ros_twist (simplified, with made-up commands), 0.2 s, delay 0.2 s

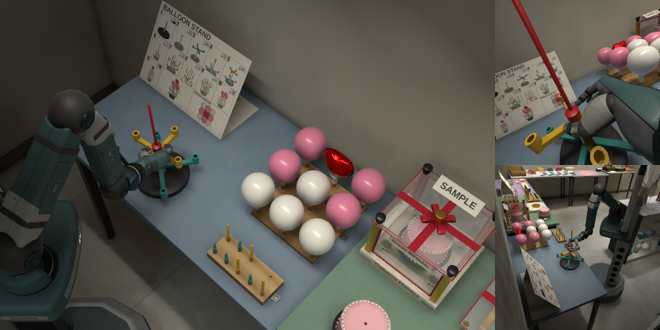R 316 453 158, -11 86 -50, 99 13 0, 26, tips 14 19 124, 15 76 126, 6 44 68. Base. Camera 574 -632 1597, 1 58 -82, 100 -1 1

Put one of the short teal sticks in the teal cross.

twist: {linear: {x: 0.000, y: 0.000, z: 0.000}, angular: {x: 0.00, y: 0.00, z: 0.00}}
gripper: {position: 0.024}
thumb: {thumb_x: 0.000, thumb_y: 0.000, thumb_z: 0.000}
index: {index_x: 0.000, index_y: 0.000, index_z: 0.000}
middle: {middle_x: 0.000, middle_y: 0.000, middle_z: 0.000}
cmd_vel: {linear: {x: 0.000, y: 0.000}, angular: {z: 0.00}}
